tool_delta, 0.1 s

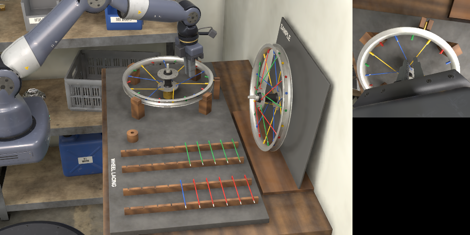R 46 917 1644, 5 100 5, 51 2 -86, 14. Base. Camera 1036, 0 56 83, 100 0 0

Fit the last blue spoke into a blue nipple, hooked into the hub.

R473543484501500517500 B500500500
